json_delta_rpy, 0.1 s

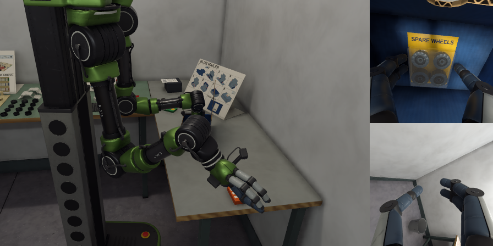R 515 -538 1119, 68 -67 -29, -13 -50 86, 33, tips 0 -26 146, 12 25 147, -12 25 146. L 420 339 821, 0 0 -100, 13 99 0, 92, tips 0 55 145, 12 -54 146, -12 -54 147. Base. Camera 310 -1077 1613, 3 89 -46, 100 -2 4

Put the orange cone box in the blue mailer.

{"right": {"grip": 0.27}, "left": {"position": {"x": 0.0, "y": 0.1, "z": 22.0}, "grip": 0.65, "index": {"index_x": 0.0, "index_y": 1.0, "index_z": 0.0}, "middle": {"middle_x": 0.0, "middle_y": 1.0, "middle_z": 0.0}}}
